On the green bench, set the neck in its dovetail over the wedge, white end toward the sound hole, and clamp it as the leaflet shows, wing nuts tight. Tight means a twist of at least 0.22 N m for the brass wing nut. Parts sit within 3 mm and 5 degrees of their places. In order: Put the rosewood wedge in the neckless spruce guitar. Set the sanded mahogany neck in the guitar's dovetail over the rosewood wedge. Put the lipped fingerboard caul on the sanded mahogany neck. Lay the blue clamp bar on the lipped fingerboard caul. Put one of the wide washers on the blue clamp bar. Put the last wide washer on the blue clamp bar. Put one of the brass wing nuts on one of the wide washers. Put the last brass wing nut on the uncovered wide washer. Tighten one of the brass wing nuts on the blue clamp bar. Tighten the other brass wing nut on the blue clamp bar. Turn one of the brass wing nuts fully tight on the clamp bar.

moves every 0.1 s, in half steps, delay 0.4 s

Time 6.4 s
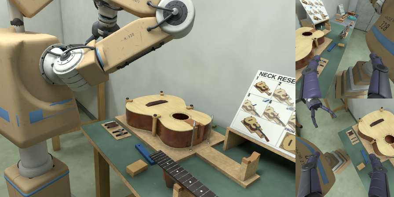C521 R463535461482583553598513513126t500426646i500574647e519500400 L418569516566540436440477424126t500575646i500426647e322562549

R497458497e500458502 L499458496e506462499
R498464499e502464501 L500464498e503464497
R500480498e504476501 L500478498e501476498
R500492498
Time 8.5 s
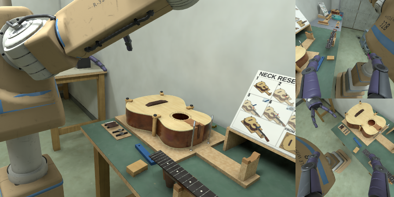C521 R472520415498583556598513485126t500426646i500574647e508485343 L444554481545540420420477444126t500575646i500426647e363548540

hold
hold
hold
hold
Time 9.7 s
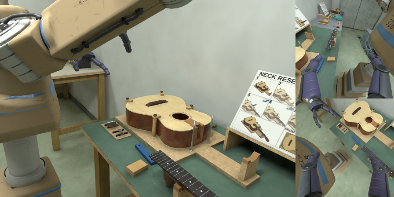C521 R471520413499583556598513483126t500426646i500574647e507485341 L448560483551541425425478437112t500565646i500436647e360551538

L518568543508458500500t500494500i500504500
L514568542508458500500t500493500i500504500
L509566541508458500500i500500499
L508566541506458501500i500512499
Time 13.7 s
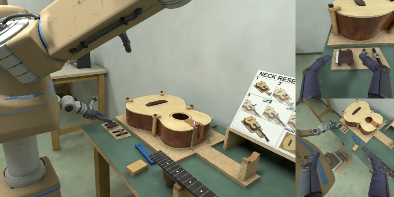C521 R471520413499583556598513483126t500426646i500574647e507485341 L451638537569553549558500419075t500546646i500454647e349588491

hold
hold
L500524500500498500500
L502546501
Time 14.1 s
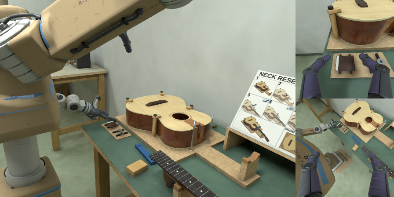C521 R471520413499583556598513483126t500426646i500574647e507485341 L454638540569553549558500419075t500546646i500454647e351588492

L502550501e525504500
L500536500
L498522500
L498514499
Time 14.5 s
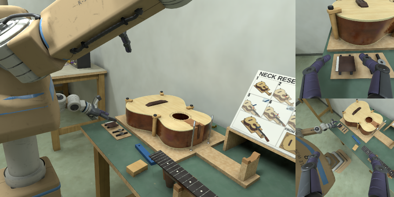C521 R471520413499583556598513483126t500426646i500574647e507485341 L455641540569553550559500419075t500546646i500454647e354589491

L498506499
hold
hold
Lt500496500i500505500
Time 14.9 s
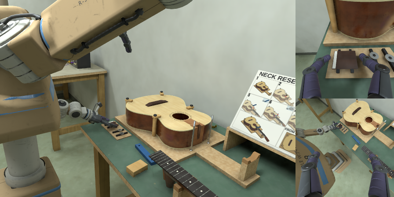C521 R471520413499583556598513483126t500426646i500574647e507485341 L455649541569553550559500419075t500546646i500454647e356589492

hold
hold
Lt500496500i500505500
Lt500496500i500505500
Lt500496500i500505500
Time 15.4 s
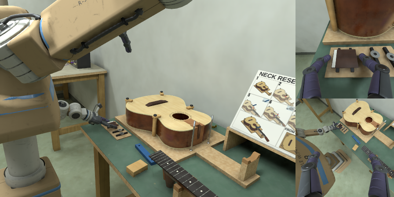C521 R471520413499583556598513483126t500426646i500574647e507485341 L455649541569553550559500419070t500544646i500457647e357590491

Lt500495500i500505500
Lt500499500i500502500
hold
hold
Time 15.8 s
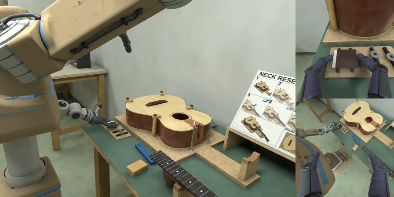C521 R471520413499583556598513483126t500426646i500574647e507485341 L455649541569553550559500419062t500540646i500462647e357590491

hold
L498494500
L498488500
L498480499
L498462499
L498442499
L498422500
L498408500
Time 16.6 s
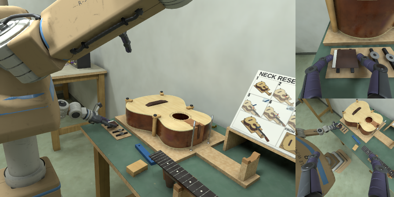C521 R471520413499583556598513483126t500426646i500574647e507485341 L455647541568553550559500419062t500540646i500462647e356589492

L498400499e480488521
L495400497e483488524
L483406490
L468416477
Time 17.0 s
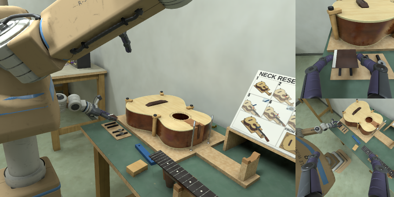C521 R471520413499583556598513483126t500426646i500574647e507485341 L455633541568553550559500419062t500540646i500462647e351588493

L446442461
L434470454500500500500
L452490468
L481498488
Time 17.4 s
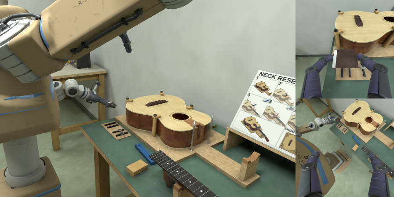C521 R471520413499583556598513483126t500426646i500574647e507485341 L452614538568553550559500419062t500540646i500462647e345586496

hold
hold
hold
hold
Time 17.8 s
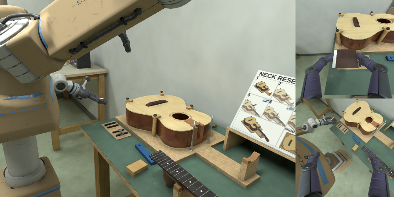C521 R471520413499583556598513483126t500426646i500574647e507485341 L442610532569553550559500419062t500540646i500462647e337584492

hold
L497498497
L497498497
hold
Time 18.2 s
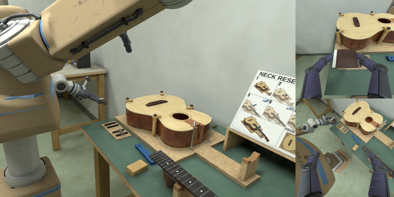C521 R471520413499583556598513483126t500426646i500574647e507485341 L443610532568553550559500419062t500540646i500462647e337584492

hold
hold
B501500496
B503499488
B506499479
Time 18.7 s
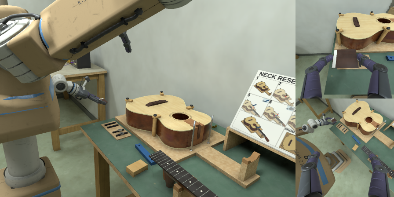C521 R471520413499583556598513483126t500426646i500574647e507485341 L443610532568553550559500419062t500540646i500462647e337584491

B509499471
B511499463
B513499454
B515498447
B517498439
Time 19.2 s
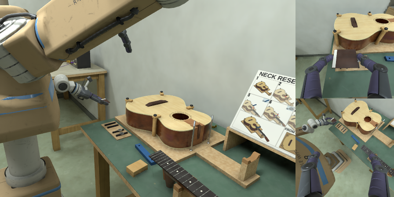C521 R473520411501583556597513479126t500426646i500574647e505485336 L449610530570553547555500417062t500540646i500462647e343585496

B519497433
B520497430
B522497424
B523497419
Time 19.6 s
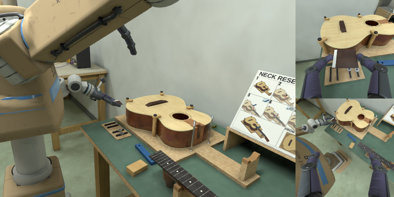C521 R477520404509583555593513465126t500426646i500574647e498485324 L470610525576553537543500410062t500540646i500462647e362585506

B524496416
B525496415
B525496412
B525496414
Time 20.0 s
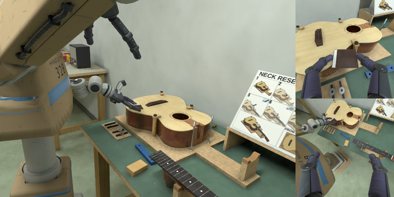C521 R481520392520583552584513447126t500426646i500574647e485485309 L500610512582553520524500403062t500540646i500462647e390585516

B524496415
B524497416
B523497419
B523497421
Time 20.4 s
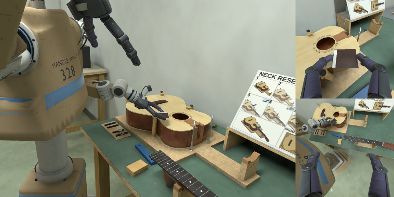C521 R483520377532583546568513428126t500426646i500574647e466485295 L531611489585553499499500400062t500540646i500462647e426585519

B522496424
B520497430
B518498437
B516498443
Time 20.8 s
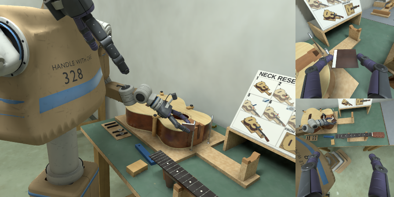C521 R481520362542583537549513414126t500426646i500574647e446485288 L554610460582553479475500403062t500540646i500462647e459585515

B514498450
B512498458
B510499466
B508499474
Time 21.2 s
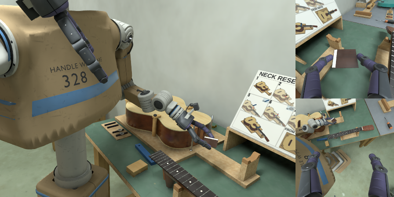C521 R477520351549583528531513406126t500426646i500574647e428485285 L567610432576553463457500410062t500540646i500462647e484584505

B505500483
B502500492
hold
hold
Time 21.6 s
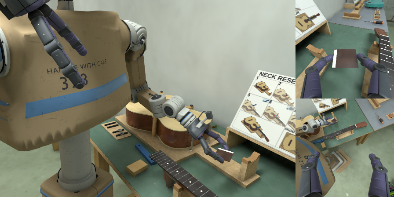C521 R473520344552583522520513403126t500426646i500574647e418485284 L573610415572553455447500415062t500540646i500462647e497585498

hold
hold
L520494524500492500500
L543492552500482500500
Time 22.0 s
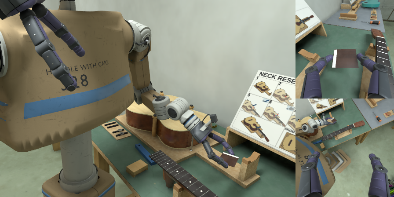C521 R472520344552583521518513402126t500426646i500574647e417485285 L573610412570553453445500417062t500540646i500462647e499584497

L556490573500476500500
L561488586500470500500
L559484595500466500500e510488518
L553484597500464500500e507490515
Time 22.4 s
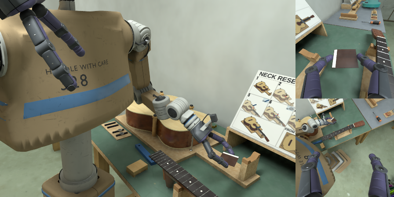C521 R473520343552583521518513403126t500426646i500574647e417485285 L576610415572553456448500415062t500540646i500462647e500584498

L541484599500464500500
L532484603500460500500
L518484605500460500500
L507484603500460500500e487510487
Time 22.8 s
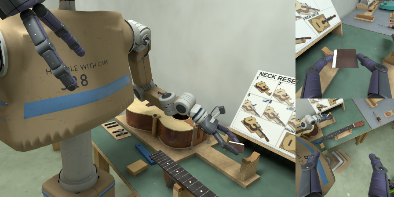C521 R473520344552583521518513403126t500426646i500574647e417485285 L589608433580554472467500406062t500540646i500462647e502581503

L493484602502460500500e484516477
L481484603502458500500e479524462
L466486600500458502500e467532444
L453490597500458502500e448540418
